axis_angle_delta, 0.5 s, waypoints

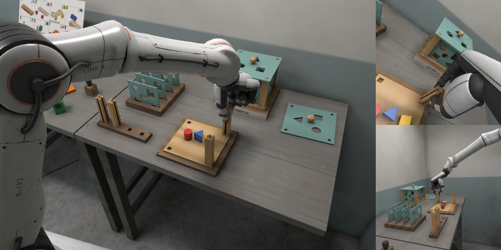R 649 -289 111, 0 0 -100, 97 -24 0, 4, tips 21 47 176, 23 83 178, 9 62 97, -14 57 87, -27 51 84. Base. Camera -77 -391 711, 71 23 -67, 28 -96 -3

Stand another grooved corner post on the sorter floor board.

position: 0.0 0.0 -0.4; rotation: 0.76 0.63 -0.15 0.1; gripper: 0.7; thumb: 0.0 -0.1 0.0; index: 0.0 0.2 0.0; middle: 0.0 0.0 0.0; ring: 0.0 0.0 0.0; little: 0.0 0.0 0.0
base: 0.0 0.0 0.0
